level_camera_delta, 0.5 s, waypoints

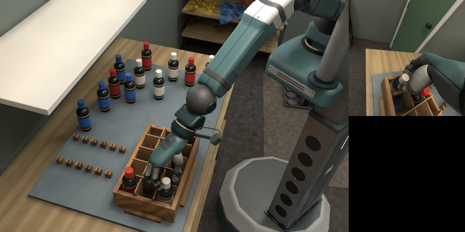R 8 744 535, 7 98 -18, -89 -2 -46, 32, tips 14 23 125, 22 70 126, 4 70 125. Base. Camera 1690, 3 69 73, 100 -4 0

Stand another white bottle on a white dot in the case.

R497458541500506500499t500500500i500500500m500500500 B500500500
